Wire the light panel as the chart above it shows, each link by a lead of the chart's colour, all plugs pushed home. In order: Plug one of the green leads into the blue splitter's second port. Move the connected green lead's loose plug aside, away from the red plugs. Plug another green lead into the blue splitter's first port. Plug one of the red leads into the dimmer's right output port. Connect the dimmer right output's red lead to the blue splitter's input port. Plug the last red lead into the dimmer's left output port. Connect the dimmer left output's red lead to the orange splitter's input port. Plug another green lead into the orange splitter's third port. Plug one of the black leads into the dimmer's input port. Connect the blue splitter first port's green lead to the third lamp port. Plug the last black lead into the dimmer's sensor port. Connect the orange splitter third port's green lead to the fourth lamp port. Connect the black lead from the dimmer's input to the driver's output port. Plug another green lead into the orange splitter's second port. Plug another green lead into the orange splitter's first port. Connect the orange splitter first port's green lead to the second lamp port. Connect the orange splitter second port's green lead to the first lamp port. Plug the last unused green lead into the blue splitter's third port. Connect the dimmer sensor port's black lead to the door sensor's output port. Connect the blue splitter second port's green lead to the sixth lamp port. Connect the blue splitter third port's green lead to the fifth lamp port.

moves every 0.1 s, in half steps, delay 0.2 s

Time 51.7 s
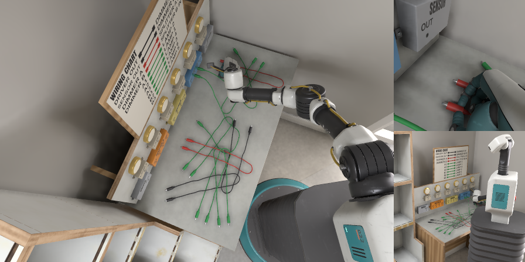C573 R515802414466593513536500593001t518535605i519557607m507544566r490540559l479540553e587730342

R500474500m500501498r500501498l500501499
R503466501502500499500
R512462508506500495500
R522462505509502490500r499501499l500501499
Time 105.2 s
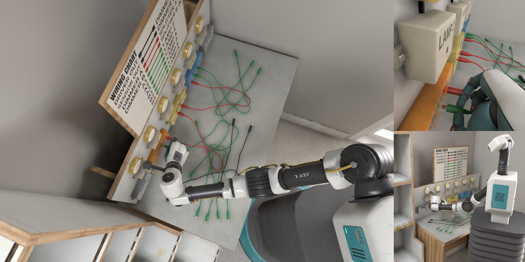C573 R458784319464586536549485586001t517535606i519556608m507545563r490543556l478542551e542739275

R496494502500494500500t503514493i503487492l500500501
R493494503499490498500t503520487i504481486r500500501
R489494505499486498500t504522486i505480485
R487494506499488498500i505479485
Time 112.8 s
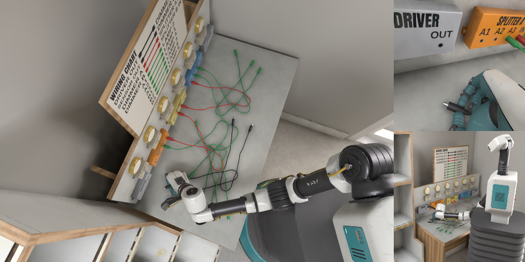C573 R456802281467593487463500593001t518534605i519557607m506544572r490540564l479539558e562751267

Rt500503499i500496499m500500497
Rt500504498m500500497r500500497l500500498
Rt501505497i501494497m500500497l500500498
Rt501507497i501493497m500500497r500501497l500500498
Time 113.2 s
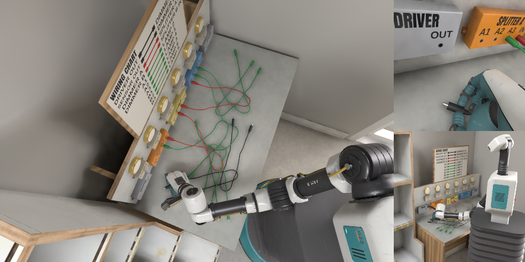C573 R456802281467593487463500593001t518534606i519557608m506544568r490540560l479540555e562751267

R502494499t501509496i502491495m500500497l500501498
R501488497m500501498l500501498
R501478497t501510496i502491496m500501498r499501499
R501468497t501506497i500494497r499501499
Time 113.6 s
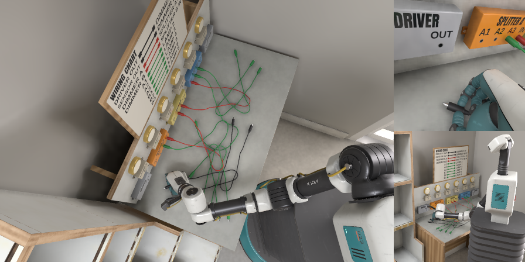C573 R456802281467593487463500593000t518535606i519556607m506544564r491541557l479541552e562751267

R506454504501504502500t501505498i500495498l500501499
R513440510502510504500r500501499
R525428531502520505500r500502499
R537424554504528505500
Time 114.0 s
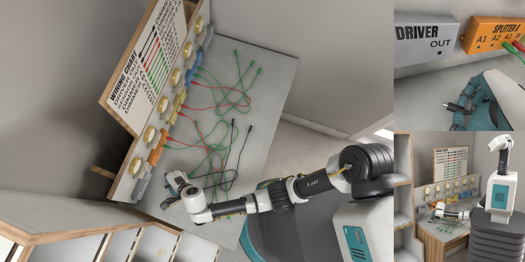C573 R457796282466593487464500593001t518535606i519556608m506545563r490542556l478542551e563751266

R547428580505534506500
R549440596507538506500t501507497i500494497
R551454609509542505500t502508497i501492496
R551466615509544505500t501509496i501491495
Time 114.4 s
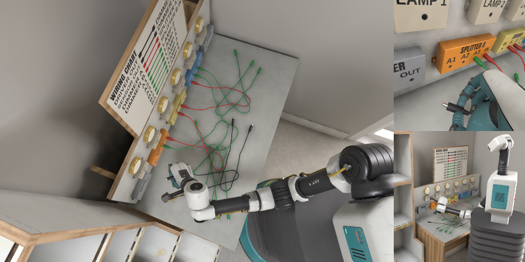C573 R463783293461592496481496598001t518534606i519556608m506545563r490543556l478542551e566753270

R549476616511542506500t502510495
R548486617511542506500t501511494i502490494
R544496618513542505500t501510495i502491495
R538506619512542503500t501507497i501493497
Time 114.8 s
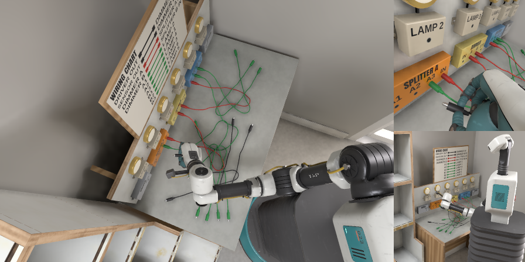C573 R472777315459590512508490599001t518535606i519556608m506545563r490543556l478542551e568755283

R527518604511538504500t501504498i501495498
R514528586508532503500t501505498i501495497
R501532556503522503500t501506497i502493496
R495530533501512502500t500505498i501495497
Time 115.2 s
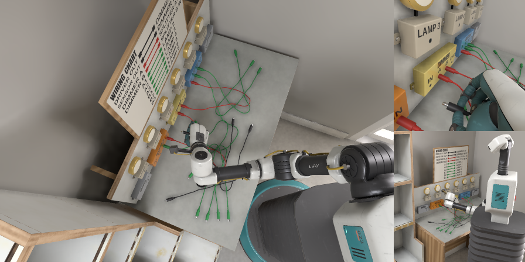C573 R478779337461588529534485593001t518535606i518556609m506545563r490543556l478542551e567753295

R493520514
R497508503500502500500
hold
hold
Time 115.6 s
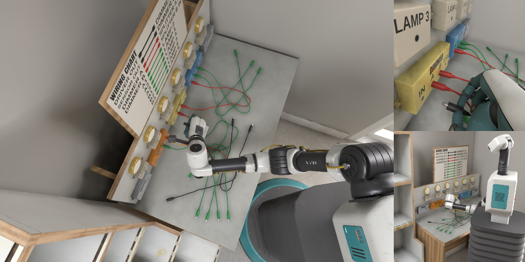C573 R477785343463587532541484590001t518534606i519556608m506545563r490543556l478542551e565751296

hold
hold
hold
hold
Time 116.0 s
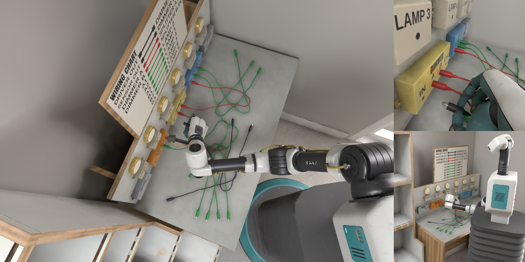C573 R477785343463587532541484590001t518534606i519556608m506545563r490543556l478542551e564751296

hold
R492496501500498500500
R481496506500494500500
R472496510500492500500
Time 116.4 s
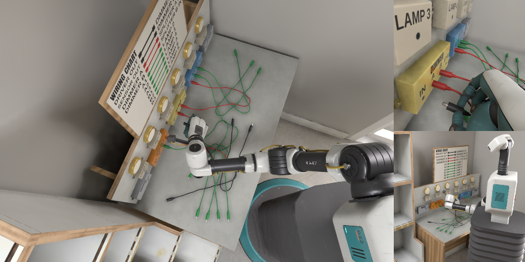C573 R477785343463587532541484590001t518534606i519556608m506545563r490543556l478542551e564751296

R472496510
R477496508500496500500
R483494505
R489496505
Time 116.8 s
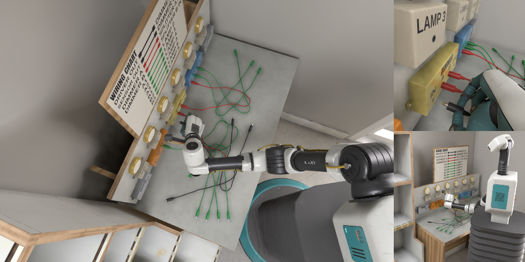C573 R472785345462587531538484591001t518534606i519556608m506545563r490543556l478542551e560749296

R491494504
R492490501
R493486499
Rt501506497i501494496
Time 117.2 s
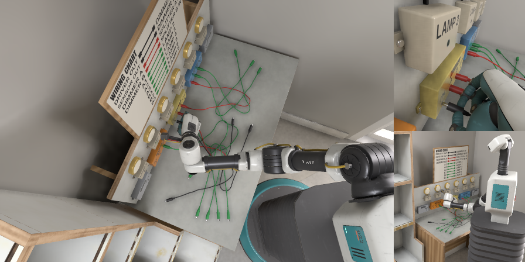C573 R470785346462587531537484591001t518534606i519556608m506545563r490543556l478542551e558748296

R497490499t502507497i502493496
Rt502508496i502492495
Rt502509496i502491495
Rt502510495i501490494
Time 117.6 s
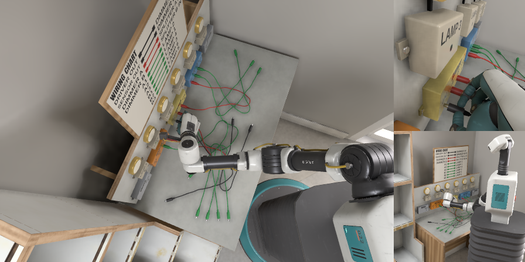C573 R469784346462587531537484591001t518535606i519556608m506545563r490543556l478542551e558748297

R497496497t503516491i503484489r500500501
R493496499t503521487i504481485
R489496500
R486494502500502500500t504522486i505480485r500500499
